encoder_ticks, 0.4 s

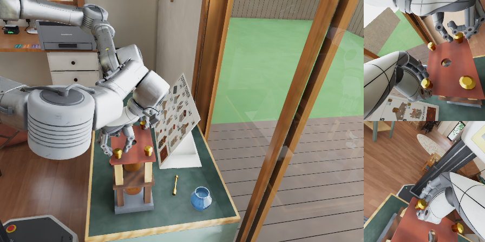R joints 72 49 -76 104 117 -95 -112, 510 -176 289, 0 1 -100, -100 1 0, 31, tips 15 27 134, 25 74 135, 7 74 135, -11 44 71. L joints 68 39 -79 108 55 -48 31, 607 -35 288, -1 0 -100, -49 87 0, 31, tips 15 -27 134, 25 -74 136, 7 -74 135, -11 -43 71. Torso joints 923. Base. Camera 518 -844 866, 23 79 -57, 97 -21 9
2868,2608,1185,3229,3376,971,778,31,15,27,134,25,74,135,7,74,135,-11,44,71,2823,2490,1151,3282,2677,1497,2398,31,15,-27,134,25,-74,136,7,-74,135,-11,-43,71,923,0,0,2048

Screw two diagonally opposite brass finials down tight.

2869,2604,1183,3227,3372,965,775,31,15,27,134,25,74,135,7,74,135,-11,44,71,2819,2490,1153,3284,2666,1496,2406,31,14,-27,134,25,-74,136,7,-74,135,-11,-44,71,923,0,0,2048
